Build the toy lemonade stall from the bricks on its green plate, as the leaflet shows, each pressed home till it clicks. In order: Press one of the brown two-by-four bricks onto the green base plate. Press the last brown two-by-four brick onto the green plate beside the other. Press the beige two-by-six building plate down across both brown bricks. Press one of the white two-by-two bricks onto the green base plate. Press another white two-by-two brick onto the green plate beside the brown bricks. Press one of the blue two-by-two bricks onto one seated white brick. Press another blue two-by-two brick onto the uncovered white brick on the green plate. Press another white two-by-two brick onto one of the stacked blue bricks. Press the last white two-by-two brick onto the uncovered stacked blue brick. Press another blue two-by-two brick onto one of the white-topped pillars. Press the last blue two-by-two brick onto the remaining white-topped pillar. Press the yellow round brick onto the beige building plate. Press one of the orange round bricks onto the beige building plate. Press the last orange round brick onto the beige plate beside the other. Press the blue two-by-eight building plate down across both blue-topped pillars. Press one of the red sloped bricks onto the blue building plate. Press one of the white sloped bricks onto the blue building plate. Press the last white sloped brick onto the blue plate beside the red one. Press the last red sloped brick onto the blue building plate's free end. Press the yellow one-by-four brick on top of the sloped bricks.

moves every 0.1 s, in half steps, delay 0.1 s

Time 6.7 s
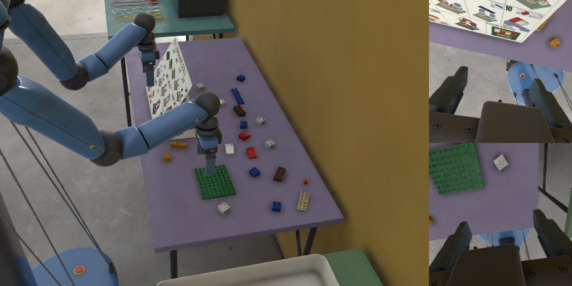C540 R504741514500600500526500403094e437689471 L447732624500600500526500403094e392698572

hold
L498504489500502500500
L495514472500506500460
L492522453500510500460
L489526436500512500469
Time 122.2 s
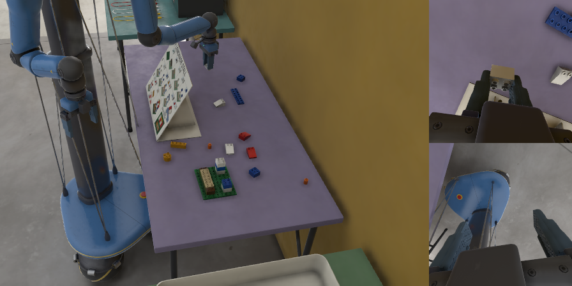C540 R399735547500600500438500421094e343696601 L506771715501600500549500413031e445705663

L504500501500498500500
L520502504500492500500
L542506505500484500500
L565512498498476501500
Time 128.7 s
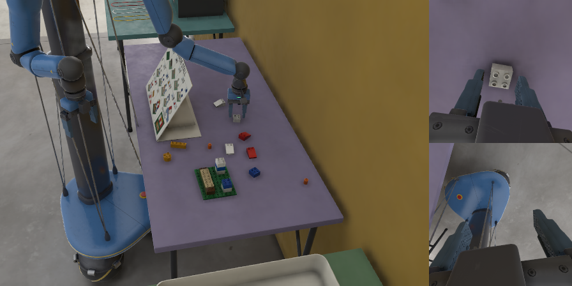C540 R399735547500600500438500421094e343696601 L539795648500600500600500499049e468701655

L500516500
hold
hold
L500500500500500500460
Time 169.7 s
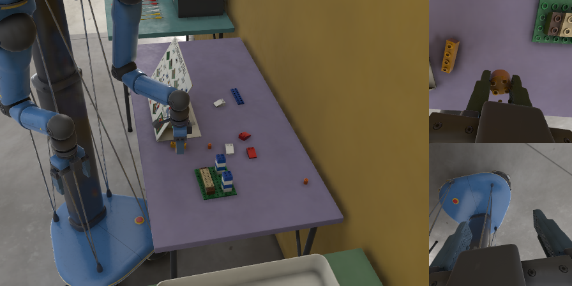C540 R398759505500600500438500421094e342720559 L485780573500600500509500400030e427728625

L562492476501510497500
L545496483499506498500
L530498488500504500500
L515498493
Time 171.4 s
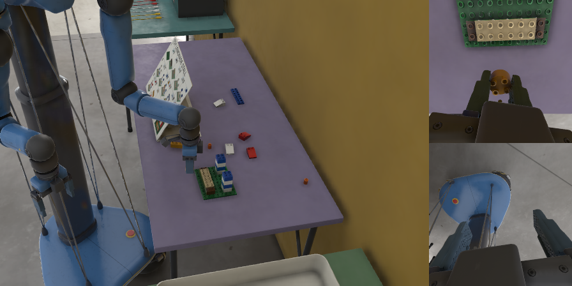C540 R389760480500600501438501421094e334720536 L490778543501600501502501400030e428729594

hold
hold
hold
hold
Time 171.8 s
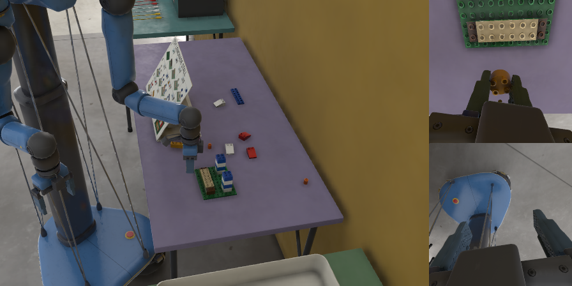C540 R391759484500600499438499421094e334720537 L491779547500600499502499400030e428729595

hold
hold
hold
hold
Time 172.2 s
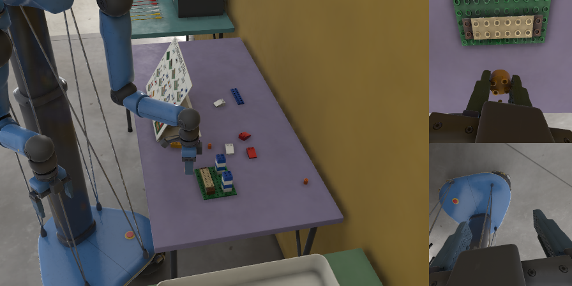C540 R390759482500600500438500421094e334720536 L490779545501600500502500400030e428729595

hold
L513498506500504500500
L526496515500508500500
L537498524500512500500
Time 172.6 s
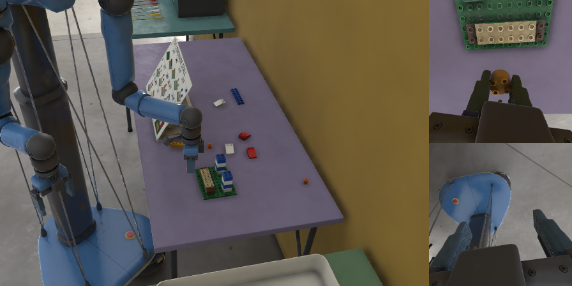C540 R390759483500600500438500421094e334720537 L493778548500600500499500400030e429729594

L543500530502516499500
L543504530502514499500
L536508526500512500500
L527508519499510498500
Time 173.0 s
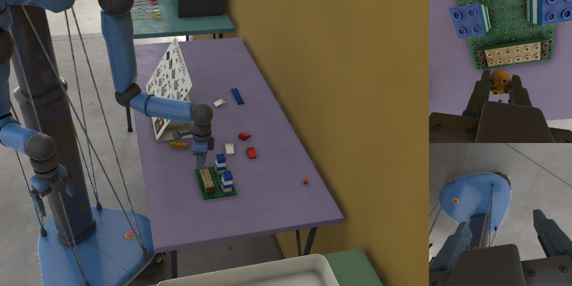C540 R390759483500600500438500421094e334720537 L503779554500600500488500401030e433729592

L518506511
L508504506502502499500
hold
hold
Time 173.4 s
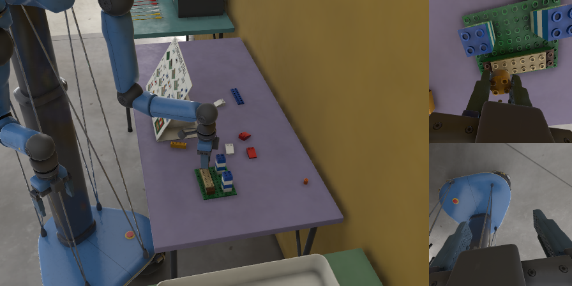C540 R390759483500600500438500421094e334720537 L505780555501600501485501401030e434729591

L500506500
L499516498500502500500
L497522499
L499524498
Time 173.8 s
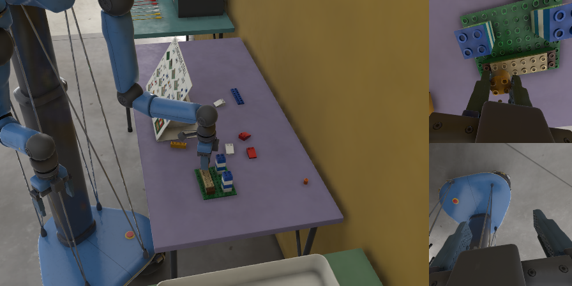C540 R390759483500600500438500421094e334720536 L505784555500600501485501401030e434729591

L500520500
L500514500
L500510500
L502506499
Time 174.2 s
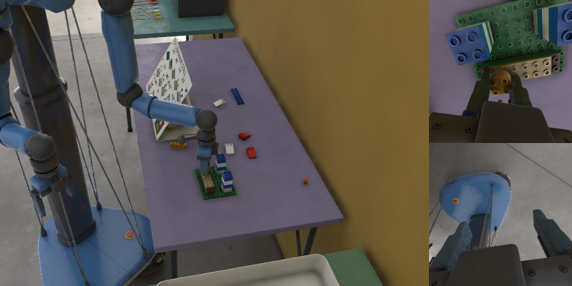C540 R390759483500600500438500421094e334720536 L505787555500600501485501401030e434729591

L503504501
L501506502
L500506500
L500510500
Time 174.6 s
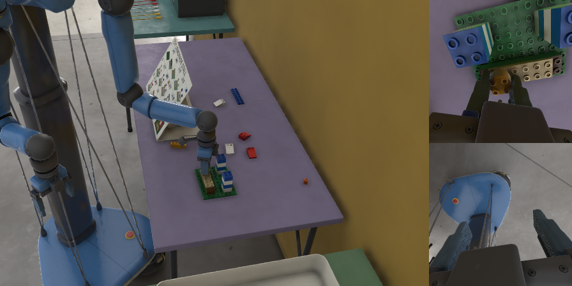C540 R390759483500600500438500421094e334720536 L505788555501600500485501401030e434729591

L500514500
L498514501
L498514501
L498516501
hold
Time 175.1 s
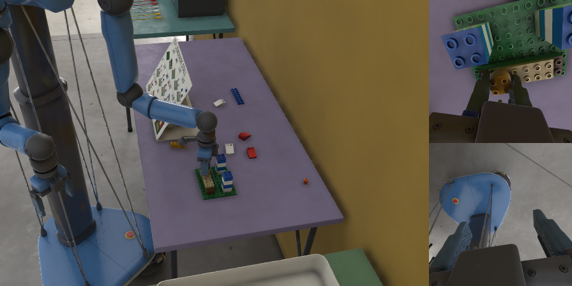C540 R390759483500600500438500421094e334720537 L505789555501600500485500401030e434729591

hold
L498512501
L498506501
hold
hold
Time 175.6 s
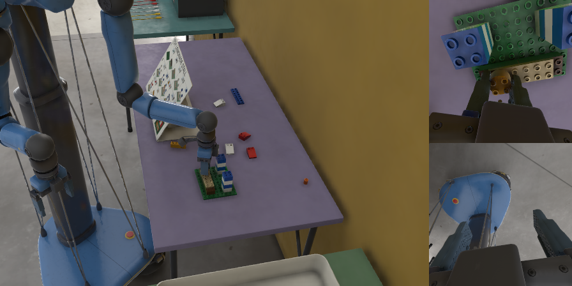C540 R390759483500600500438500421094e334720537 L505789555501600500485500401030e434729591

L498504501500500500500
hold
L500504500500500500512
hold
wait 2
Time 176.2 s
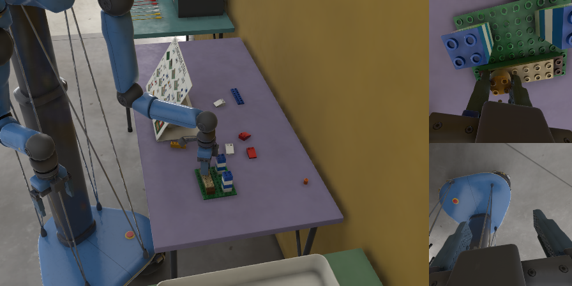C540 R390759483500600500438500421094e334720536 L505789555501600500485500401042e434729591

hold
hold
L497480499
L498458501500500500491
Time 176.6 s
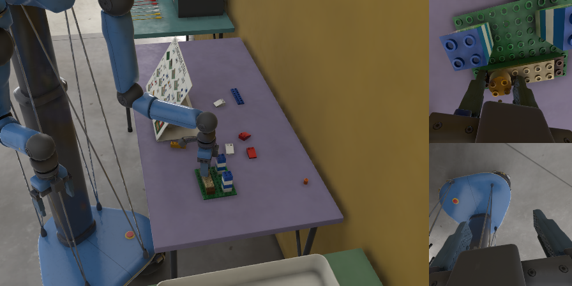C540 R390759483500600500438500421094e334720536 L505789555501600500485500401042e433729592

L500442506
L502434514
L503446528
L503464543
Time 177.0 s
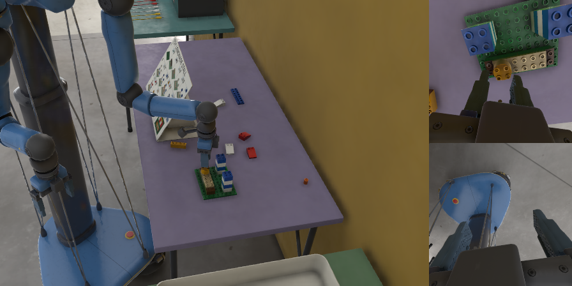C540 R390759483500600500438500421094e334720537 L505776557501600500485500401033e433729592

L505488561
L508508577
L509524585
L509532587
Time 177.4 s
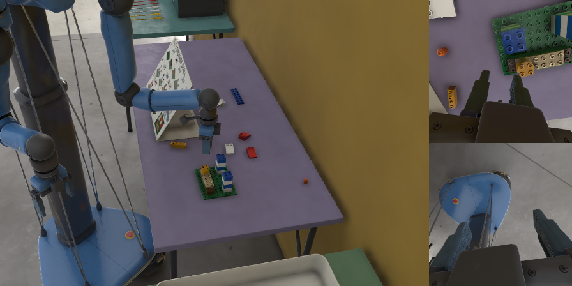C540 R390759483500600500438500421094e334720537 L507774572501600500485500401033e430729593

L509540585
L507542580
L507540567502498499500
L507536553
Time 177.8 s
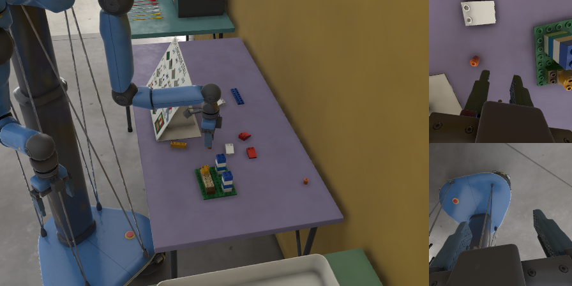C540 R390759483500600500438500421094e334720537 L508783590500600500485500401033e429729593

L504526539
L502518527
L502510514
L501502504500500500500
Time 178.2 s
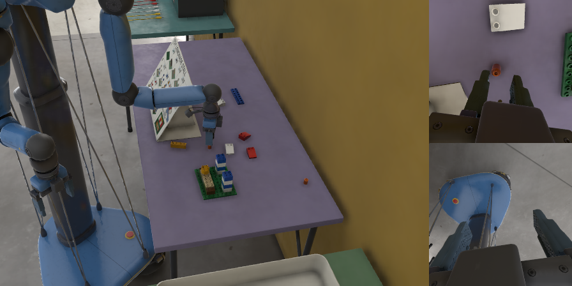C540 R390759483500600500438500421094e334720537 L509789598500600500486500401033e429729593

hold
hold
L499512503
L499524504
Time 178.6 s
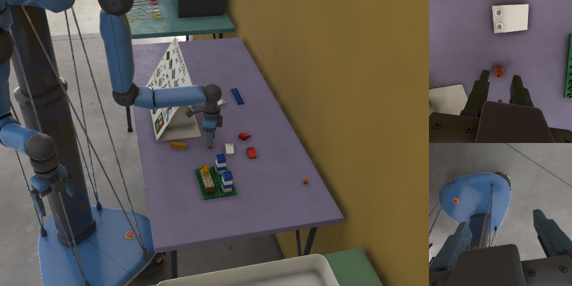C540 R390759483500600500438500421094e334720536 L509790599500600500486500401033e429729593

L499528504
L501528502
L500522500
L500516500
